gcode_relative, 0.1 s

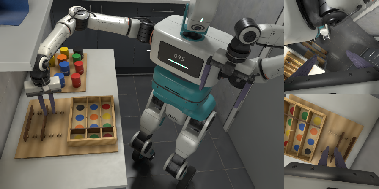R 552 -363 105, 0 1 -100, 85 -53 0, 23. L 217 214 333, 0 0 -100, 0 100 0, 128. Base. Camera 933 326 911, -62 -38 -68, -59 80 9

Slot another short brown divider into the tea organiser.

T1 G91 G1 X4.3 Y-8.8 Z-7.5 A-0.1 B0.0 C-3.9 S23.1
